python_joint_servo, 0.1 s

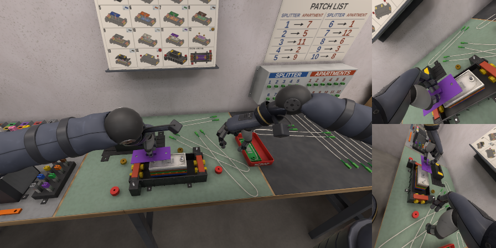R joints 89 91 -81 128 101 -60 -9, 407 -299 139, 0 0 -100, 70 71 0, 38, tips 15 21 124, 24 74 125, 6 74 125, -10 40 66, -22 39 60. L joints 92 19 -86 112 57 -85 78, 489 -38 130, 0 0 -100, -97 26 0, 7, tips 15 -35 124, 24 -57 125, 6 -57 125, -10 -41 57, -22 -41 52. Torso joints 644. Base. Head -20 39. Camera 131 -30 517, 73 -27 -62, -35 -94 0
right.servo_j([1.554, 1.582, -1.411, 2.227, 1.755, -1.041, -0.160])
right.gripper.move(0.038)
right.move_thumb(0.015, 0.021, 0.124)
right.move_index(0.024, 0.074, 0.125)
right.move_middle(0.006, 0.074, 0.125)
right.move_ring(-0.010, 0.040, 0.066)
right.move_little(-0.022, 0.039, 0.060)
left.servo_j([1.608, 0.331, -1.509, 1.950, 1.002, -1.489, 1.368])
left.gripper.move(0.007)
left.move_thumb(0.015, -0.035, 0.124)
left.move_index(0.024, -0.057, 0.125)
left.move_middle(0.006, -0.057, 0.125)
left.move_ring(-0.010, -0.041, 0.057)
left.move_little(-0.022, -0.041, 0.052)
torso.move(0.644)
base.move(0.000, 0.000, 0.000)
head.move(-0.357, 0.675)

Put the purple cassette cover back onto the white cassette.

right.servo_j([1.558, 1.579, -1.408, 2.228, 1.756, -1.046, -0.154])
right.move_thumb(0.015, 0.020, 0.124)
right.move_index(0.023, 0.073, 0.126)
right.move_middle(0.006, 0.073, 0.125)
right.move_ring(-0.010, 0.040, 0.067)
right.move_little(-0.021, 0.039, 0.060)
left.servo_j([1.606, 0.211, -1.520, 1.893, 0.985, -1.514, 1.425])
left.gripper.move(0.000)
left.move_thumb(0.017, -0.050, 0.118)
left.move_index(0.023, -0.050, 0.122)
left.move_middle(0.006, -0.049, 0.122)
left.move_ring(-0.010, -0.043, 0.056)
left.move_little(-0.021, -0.041, 0.051)
torso.move(0.642)
